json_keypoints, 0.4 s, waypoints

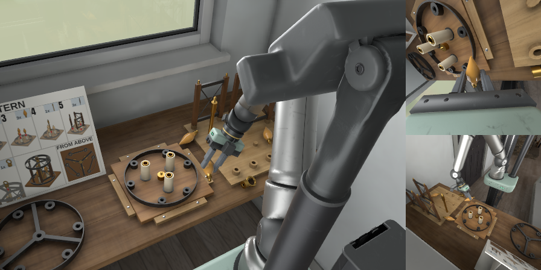R 437 -89 857, -4 52 -85, -35 -81 -48, 32. Camera -203 416 1719, 60 -44 -67, -51 -85 10
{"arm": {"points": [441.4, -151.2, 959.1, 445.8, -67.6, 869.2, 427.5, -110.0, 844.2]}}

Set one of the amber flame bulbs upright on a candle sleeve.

{"arm": {"points": [455.2, -116.9, 980.8, 462.6, -18.7, 908.7, 473.2, -50.8, 879.8]}}
